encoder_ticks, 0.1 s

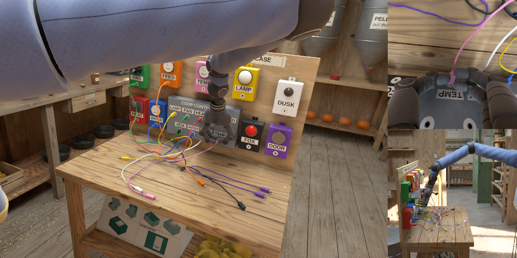R joints 107 38 -124 95 -52 -2 46, 911 -254 92, 32 7 -94, -19 98 1, 4, tips 0 -15 160, 15 11 160, -15 13 162. Torso joints 722. Base. Camera -6 -683 542, 80 48 -37, 54 -84 8
3271,2482,641,3134,1452,2022,2569,4,0,-15,160,15,11,160,-15,13,162,722,0,0,2048

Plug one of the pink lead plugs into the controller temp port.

3267,2476,643,3119,1452,2029,2563,0,0,6,146,15,-3,151,-15,-7,150,722,0,0,2048
